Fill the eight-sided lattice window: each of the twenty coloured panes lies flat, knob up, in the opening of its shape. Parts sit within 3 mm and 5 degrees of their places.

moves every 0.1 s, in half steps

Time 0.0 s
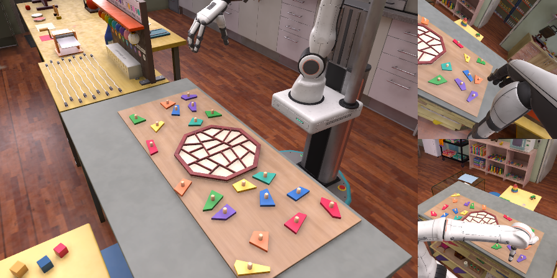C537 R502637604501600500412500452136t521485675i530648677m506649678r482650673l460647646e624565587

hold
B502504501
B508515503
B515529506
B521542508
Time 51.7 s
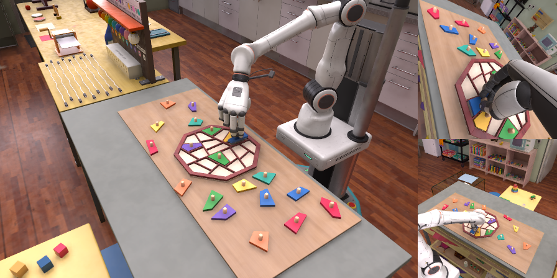C537 R529688504500600499470499404003t521555677i534581678m509578678r486559586l470557578e628586554

R502512500
R500514500
R500512500
R500508502
R500504502
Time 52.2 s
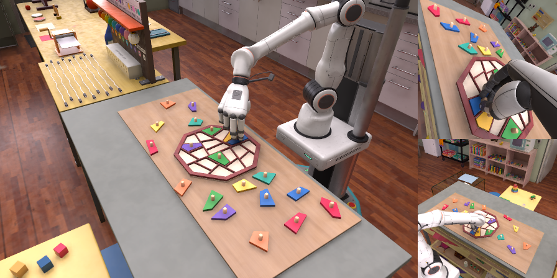C537 R529691504500600499470499404003t521555677i534581678m509578678r486559586l470557578e627586554

hold
R502500500
hold
Rt500502499
Rt500501500i500499500m500499500
R500500500t500499500i500501500m500501500
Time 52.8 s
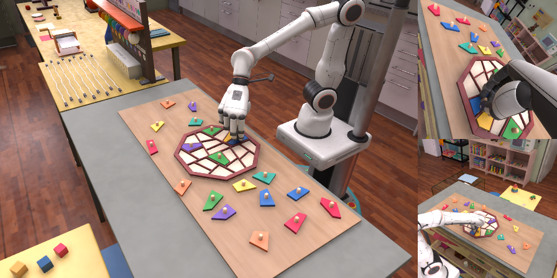C537 R529691504500600499470499405004t521554677i534581678m509578678r486559586l470557578e627586554

Rt500499500i500502500m500502500
Rt500498500i500503500m500503500
Rt500497500i500503500m500503500
R500496502t500493500i500506500m500507500r500500501l500500501
R500490502t500488500i500507500m500508500r500500503l500500502
R500480500t500491500i500504500r500498504
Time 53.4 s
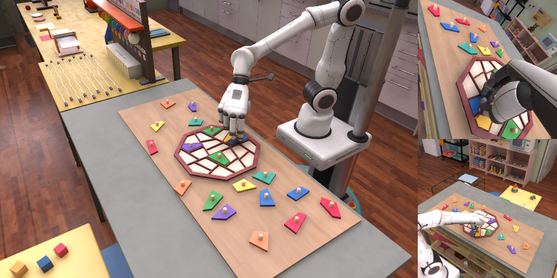C537 R529690504500600499470499405022t521545677i534589678m509588678r486558588l469557580e627586554

R503470496t500496500r500498504l500500502
R504462489500502500500r500499504l500500502
R506460471500506500500l500500502
R512464449500510500500r500500502l501500502
R519476422500516500500
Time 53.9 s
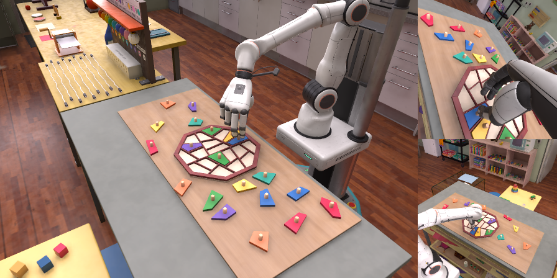C537 R531681496500600500465500406025t521543677i534590678m509589678r486557593l469557583e632587556

R522488404500522500500l501499501
R524496397500524502500l500499501
R524498397498524502500l500499501
R523498399498522502500
R522498404498522502500
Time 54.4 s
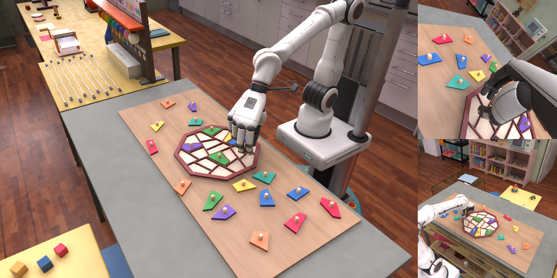C537 R537680469500600502445501416025t521543677i534590678m509589678r486557593l470556584e629587560

R524498405498522502500
R524502405496522501500
R522506406496520501500
R522510404498520502500
R523514403498522500500
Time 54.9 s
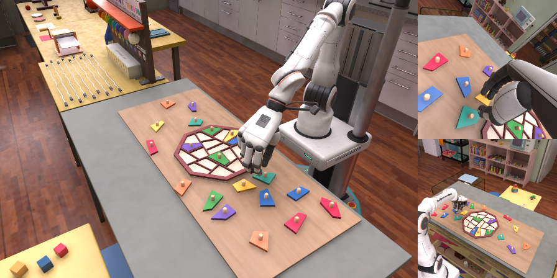C537 R542682443500600501430501429025t521543677i534590678m509589678r486557593l470556584e619586552

R522520404498522500500
R519522422498518502500
R512520447498512502500
R505514472498506500500
R502510490498504500500
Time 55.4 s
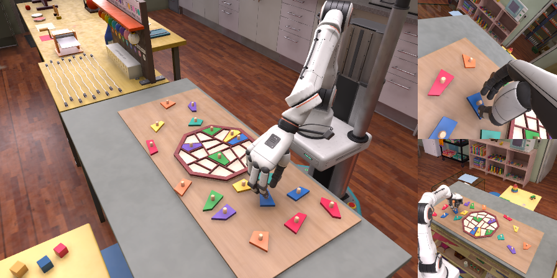C537 R546687427500600501421501439025t521543677i534590678m509589678r486557593l470556584e612587538

hold
R502500502
hold
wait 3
R499498504
hold
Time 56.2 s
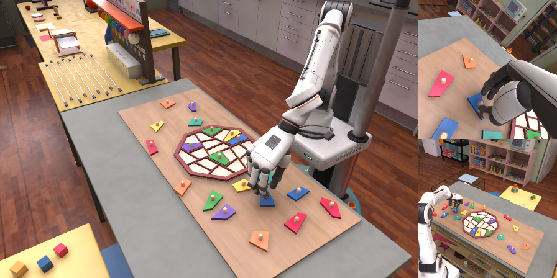C537 R546687427500600500421500439025t521543677i534590678m509589678r486557593l470556584e612587538

R499498504
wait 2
R500500502m500499500
R500508502t501505500i500496500m500494500
R499518504
R499524504t500505500i500495500m500494500
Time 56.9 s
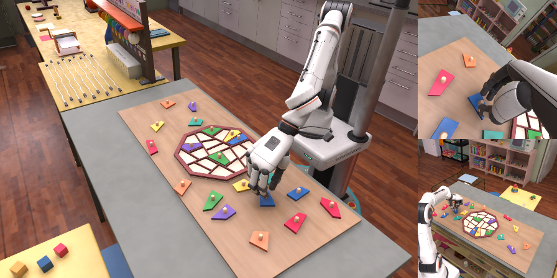C537 R546689427500600500421500439017t521547677i534587678m509584678r486557593l470556584e612587537

R500522502t500504500i500495500m500494500
R500514502t500504500i500495500m500494500
R500506502t500504500i500495500m500494500
Rt500504500i500495500m500494500
Rt500504500i500495500
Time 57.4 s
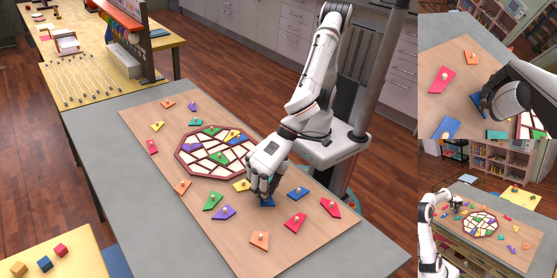C537 R546693427500600500421500439004t522552677i534580678m509576679r486557593l470556584e611588536

Rt500502499i500499499m499499499
Rt500504499i499499499m499499499r499501497l501500498
Rr500500496l501501496
Rt500505499i499496499m500497499r500500496
Rr500501496l500501497
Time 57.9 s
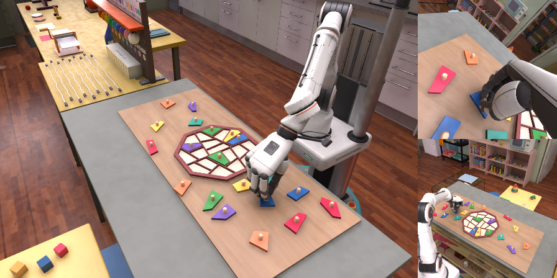C537 R546693427500600500421500439002t521553677i534580678m509574678r486557590l470556581e611588536

R502496502
R502488502
R500478502
R499466504m500499500r500501499l500500499
R497458507500502500500
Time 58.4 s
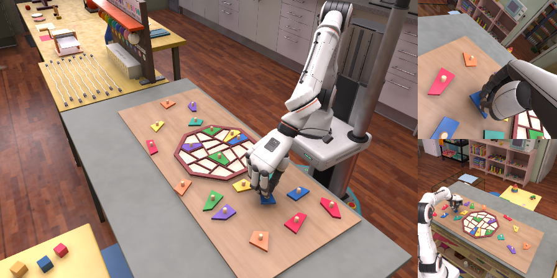C537 R546689427500600500421500439001t521553677i534579678m509573678r486558587l469557579e612587538

R491454517500508498500
R482456531500514498500
R468468553500522500500
R456482573502532500500
R444492589502542500500
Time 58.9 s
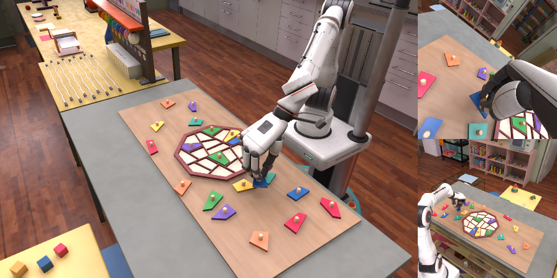C537 R539680438500600500412500453001t521553677i534579678m509573678r486559586l469557578e614586544

R435496604502548500500
R432500611502552500500
R430498613502554500500
R430500611504552501500
R430500613504552501500
